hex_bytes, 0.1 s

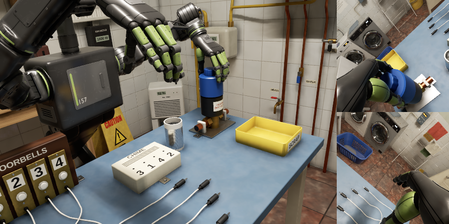R -41 106 468, 0 100 0, 80 0 -60, 96, tips 15 -12 123, 21 106 124, 4 106 125, -13 107 122, -28 104 102. L 114 238 879, 0 100 1, -60 -1 80, 73, tips 16 -12 128, 22 -99 125, 4 -100 125, -13 -94 122, -28 -93 108. Base. Camera 430, -3 38 93, 100 9 0

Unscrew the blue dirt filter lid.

7FA8008017F98048000008008008008008008008008008008008008008008008008017F77FE8027FF566656800800800800800800800800800800800800800800800800800800
